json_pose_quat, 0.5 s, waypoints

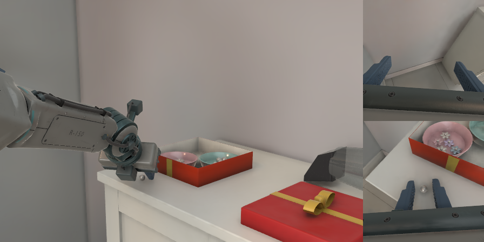R 443 -426 819, 74 25 -63, 32 -95 0, 30. L 655 314 974, 57 -62 -54, -68 -72 11, 110. Camera -283 -964 1138, 84 50 -22, 52 -86 0
{"right": {"position": [0.443, -0.426, 0.819], "rotation": [0.070, -0.891, -0.147, -0.424], "gripper": 0.030}, "left": {"position": [0.655, 0.314, 0.974], "rotation": [0.222, 0.825, -0.298, 0.425], "gripper": 0.110}}

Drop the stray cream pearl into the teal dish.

{"right": {"position": [0.445, -0.426, 0.816], "rotation": [0.070, -0.891, -0.148, -0.423], "gripper": 0.027}, "left": {"rotation": [0.222, 0.825, -0.298, 0.426]}}
